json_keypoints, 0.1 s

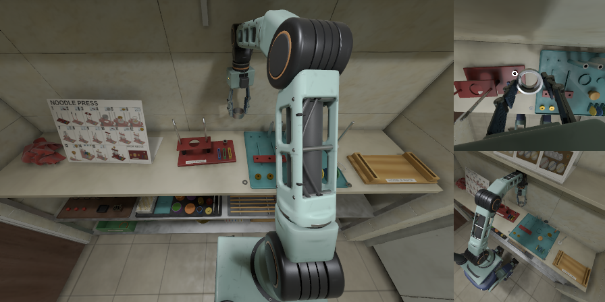R 603 94 209, -1 -1 -100, 34 -94 0, 61. Base. Camera -2 136 616, 65 1 -76, 2 -100 0
{"arm": {"points": [603.5, 95.4, 328.8, 588.7, 132.6, 208.6, 616.4, 56.3, 209.0]}, "base": [0.0, 0.0, 0.000]}

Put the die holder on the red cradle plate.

{"arm": {"points": [597.5, 149.3, 327.8, 580.3, 182.1, 207.9, 612.8, 116.6, 207.7]}, "base": [-0.1, -0.1, 0.000]}
